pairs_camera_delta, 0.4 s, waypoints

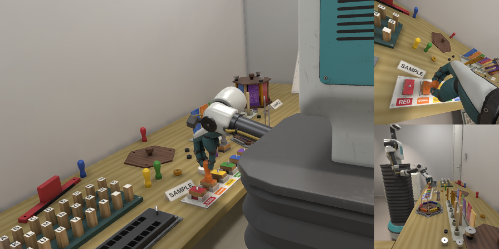R 57 113 1102, 10 95 31, -52 -22 83, 14, tips 15 30 124, 23 61 125, 5 59 125, -10 43 56, -22 42 51. Base. Camera 546, -10 -94 -32

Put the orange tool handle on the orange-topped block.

position x=+1 y=+2 z=+0 rotation rx=+5.0 ry=+46.7 rz=+15.2 grip=-14 thumb thumb_x=+3 thumb_y=+25 thumb_z=-9 index index_x=-2 index_y=-13 index_z=-5 middle middle_x=+0 middle_y=-12 middle_z=-5 ring ring_x=+0 ring_y=+0 ring_z=+0 little little_x=+1 little_y=-1 little_z=+1
